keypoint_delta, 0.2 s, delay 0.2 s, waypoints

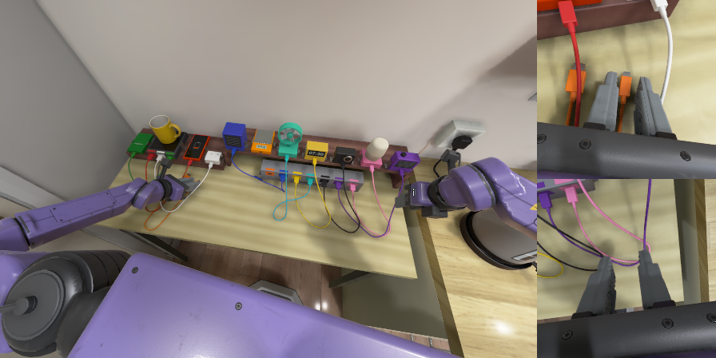R 372 493 240, 5 95 30, 99 0 -16, 28. L -287 658 404, 40 70 60, 83 0 -55, 22. Base. Head 16 57. Camera 679, 0 84 54, 100 0 0

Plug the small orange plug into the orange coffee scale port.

R500501499501499502501499502 L500502500 B500500500
